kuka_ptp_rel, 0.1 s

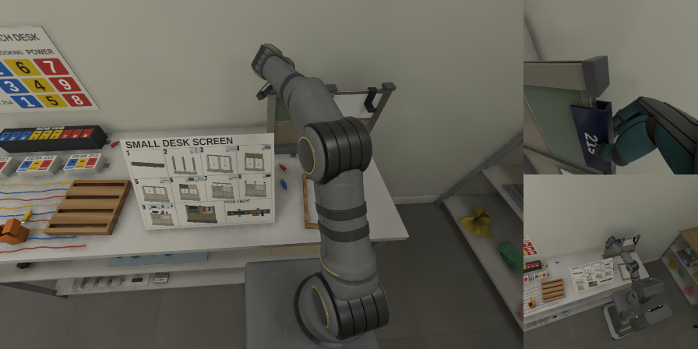R joints -10 35 4 65 -56 56 22, 646 -8 282, 2 -66 -75, 100 -1 3, 14, tips 12 23 105, 17 50 106, 3 51 106. Torso joints 581. Base. Camera 13 155 694, 59 -4 -81, -6 -100 0

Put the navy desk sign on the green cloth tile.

PTP_REL {A1 -0.06, A2 0.36, A3 -0.16, A4 0.12, A5 -0.21, A6 -0.34, A7 0.44}
GRIP(0.3)
